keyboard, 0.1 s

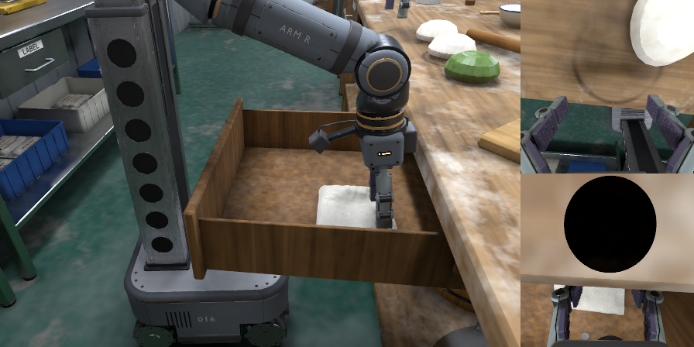R 181 388 503, 14 99 1, -10 3 -100, 57. L 356 225 1127, 0 100 0, 1 0 -100, 106. Camera 1079, -1 54 84, 100 3 0

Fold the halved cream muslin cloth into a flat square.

R> a7 r13 w4 l1 z23
